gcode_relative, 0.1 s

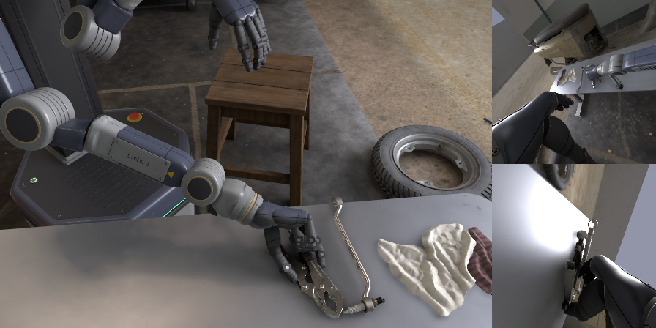R 729 -45 460, 79 -32 -53, 37 93 -3, 27, tips 15 18 124, 14 75 125, 6 44 64, -10 42 57, -22 42 51. L 404 138 679, 2 -4 -100, -99 12 -3, 96, tips 15 12 123, 21 -106 124, 4 -106 125, -13 -107 122, -28 -104 102. Camera 896 -406 1103, -46 54 -71, 77 64 -1

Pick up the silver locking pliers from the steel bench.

T1 G91 G1 X0.0 Y-0.2 Z3.2 A0.0 B0.0 C0.0 S12.2
T1 M100 (middle) 0.0 1.0 -0.9
T1 M100 (ring) 0.4 1.7 -0.8
